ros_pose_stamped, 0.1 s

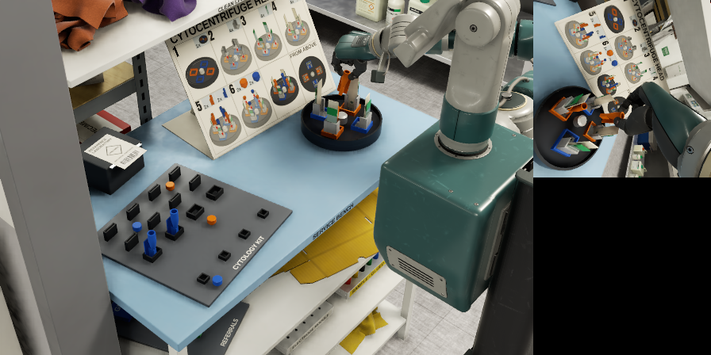R 557 -411 154, 31 -30 -90, 92 33 20, 2, tips 15 35 125, 16 60 125, 7 45 63, -10 43 56, -22 41 51. Base. Camera -343 834 1113, 52 -56 -64, -74 -68 0
pose: {position: {x: 0.5575, y: -0.4112, z: 0.1544}, orientation: {x: 0.580, y: 0.784, z: -0.031, w: 0.219}}
gripper: {position: 0.0022}
thumb: {thumb_x: 0.0151, thumb_y: 0.0354, thumb_z: 0.1245}
index: {index_x: 0.0158, index_y: 0.0602, index_z: 0.1253}
middle: {middle_x: 0.0068, middle_y: 0.0450, middle_z: 0.0627}
ring: {ring_x: -0.0099, ring_y: 0.0434, ring_z: 0.0556}
little: {little_x: -0.0216, little_y: 0.0415, little_z: 0.0506}
base: {forward: 0.0000, left: 0.0000, turn_left: 0.000}

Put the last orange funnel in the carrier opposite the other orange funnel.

pose: {position: {x: 0.5561, y: -0.4362, z: 0.1449}, orientation: {x: 0.613, y: 0.757, z: -0.035, w: 0.222}}
gripper: {position: 0.0000}
thumb: {thumb_x: 0.0161, thumb_y: 0.0453, thumb_z: 0.1217}
index: {index_x: 0.0172, index_y: 0.0508, index_z: 0.1223}
middle: {middle_x: 0.0068, middle_y: 0.0450, middle_z: 0.0626}
ring: {ring_x: -0.0102, ring_y: 0.0429, ring_z: 0.0558}
little: {little_x: -0.0213, little_y: 0.0415, little_z: 0.0507}
base: {forward: 0.0000, left: -0.0001, turn_left: 0.000}
